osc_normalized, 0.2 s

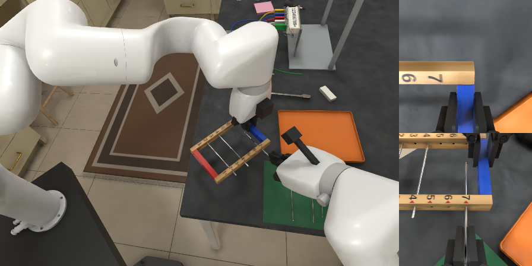R 627 -67 892, 6 79 -61, 100 -6 1, 3. L 660 65 889, 0 0 -100, 100 -7 0, 13. Camera 357 -184 1442, 27 48 -84, 76 -64 -12

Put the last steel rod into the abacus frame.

[0.000, -0.010, -0.011, 0.022, 0.000, 0.003, 0.63, 0.000, 0.000, 0.000, 0.000, 0.000, 0.000, 1.00]
